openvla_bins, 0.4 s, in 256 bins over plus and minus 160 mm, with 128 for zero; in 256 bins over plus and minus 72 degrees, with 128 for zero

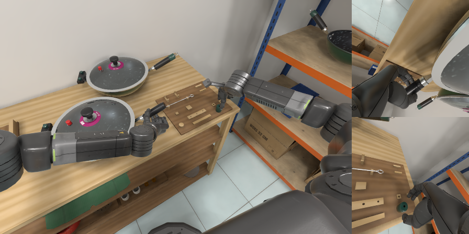R 209 -68 797, 0 64 77, 16 -76 63, 44, tips 15 17 124, 24 76 125, 7 76 125, -10 40 66, -21 39 59. L -97 -11 697, -18 -72 67, -47 -53 -70, 24, tips 15 -26 124, 23 -65 125, 6 -65 125, -10 -43 55, -22 -42 51. Base. Head -22 50. Camera 634, 0 -64 -77

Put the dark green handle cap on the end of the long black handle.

128 140 144 128 128 128 118 128 128 128 128 128 128 128 128 128 128 128 128 128 128 128 128 128 128 128 128 128 24 128 128 128 129 127 129 128 128 128 128 128 128 128 128 128 128 128 128 128 128
